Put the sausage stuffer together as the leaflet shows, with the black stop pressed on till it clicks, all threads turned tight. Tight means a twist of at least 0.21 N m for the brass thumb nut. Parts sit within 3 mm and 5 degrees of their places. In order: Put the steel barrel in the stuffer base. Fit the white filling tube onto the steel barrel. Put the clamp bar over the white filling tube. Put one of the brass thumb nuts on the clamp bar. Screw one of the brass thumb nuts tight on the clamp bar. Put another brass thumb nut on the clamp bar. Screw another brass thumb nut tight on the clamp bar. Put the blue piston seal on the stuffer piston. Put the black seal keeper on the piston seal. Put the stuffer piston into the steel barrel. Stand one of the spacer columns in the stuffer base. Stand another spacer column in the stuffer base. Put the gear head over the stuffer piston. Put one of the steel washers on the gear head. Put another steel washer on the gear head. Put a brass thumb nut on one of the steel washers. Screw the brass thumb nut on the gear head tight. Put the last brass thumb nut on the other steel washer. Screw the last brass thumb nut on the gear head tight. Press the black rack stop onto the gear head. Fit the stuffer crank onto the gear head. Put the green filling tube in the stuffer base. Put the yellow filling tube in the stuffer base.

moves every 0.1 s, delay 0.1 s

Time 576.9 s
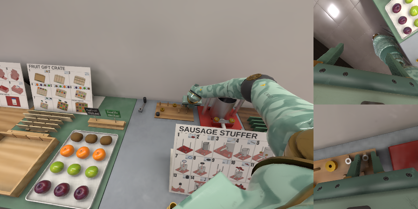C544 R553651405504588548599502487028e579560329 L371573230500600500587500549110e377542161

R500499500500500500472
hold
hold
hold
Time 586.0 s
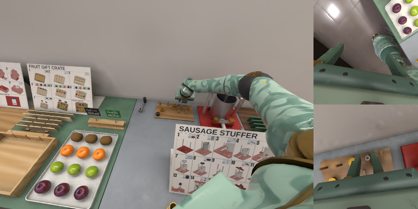C544 R542641408504587549599502487027e577558330 L371573230500600500587500549110e377542161

R501505499499500500500
R501511499e493503502
R500516499
R499516499
R500515498499500500500
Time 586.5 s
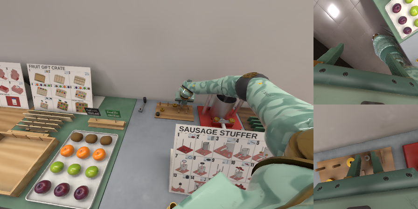C544 R542647407504588548599502487027e574561330 L371573230500600500587500549110e377542161

R500512499
R501507500
hold
hold
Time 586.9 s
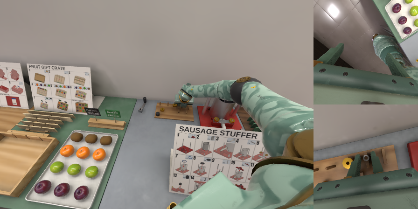C544 R542651407504588547599502487027e572563330 L371573230500600500587500549110e377542161

R500499499500500500473
hold
hold
hold
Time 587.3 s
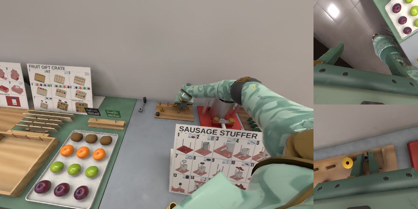C544 R542650407504588547599502487015e572563330 L371573230500600500587500549110e377542161

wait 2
R500494500
R501487500
R502476497499503500500
R505467492497508501500
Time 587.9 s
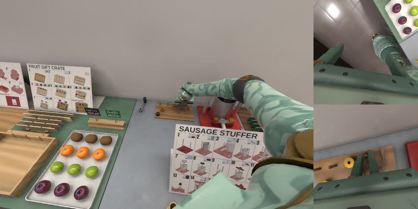C544 R542645407505588547599502486015e575560330 L371573230500600500587500549110e377542161

R510457488495514501500
R514450484494518501500
R516446483495519501500
R517446482497519501500
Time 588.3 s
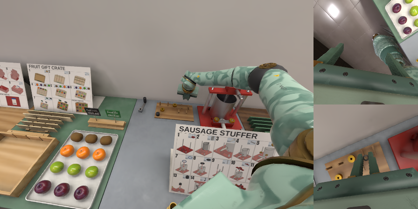C544 R548623399514591538592503461015e584548329 L371573230500600500587500549110e377542161

R519447481498518501500
R521448479499518500500
R525450477500517499500
R529454477502515498500
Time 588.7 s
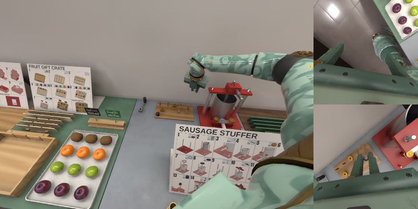C544 R556604392521592534581503442015e594539323 L371573230500600500587500549110e377542161

R533465480503512497500
R533477484503509496500
R527489491502505496500
R519496496502502497500
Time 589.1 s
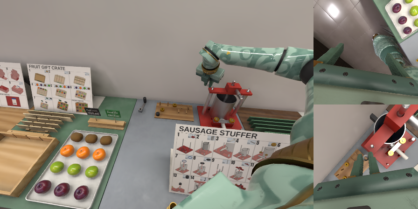C544 R568594385529589535574502432015e604537316 L371573230500600500587500549110e377542161

R510499499
R503499499
hold
hold
R505501503
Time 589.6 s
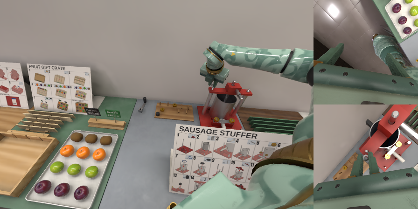C544 R571594384530588535573502432015e605537315 L371573230500600500587500549110e377542161

R509503506500500499500
R510506507
R507507505
R504505502
